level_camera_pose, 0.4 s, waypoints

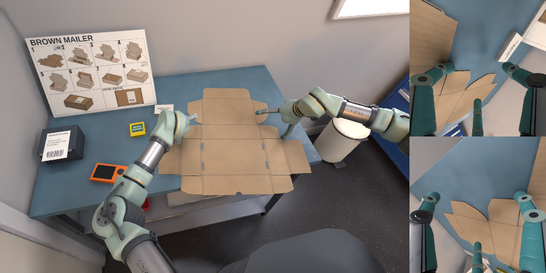R 323 690 605, -18 86 47, -65 26 -72, 142, tips 0 -82 147, 71 39 147, -71 41 147. L -66 695 564, 4 77 64, -84 -32 43, 98, tips 0 58 147, 47 -28 147, -50 -29 146. Base. Camera 1544, 4 81 59, 100 -4 0
R581672401482586547435526428142t500500500i500500500m500500500 L483674391504577564416468543098t500500500i500500500m500500500 B500500500

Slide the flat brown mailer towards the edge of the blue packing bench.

R579673400485586548432526432142i501503499 L485673369520571568427465559102i506497500
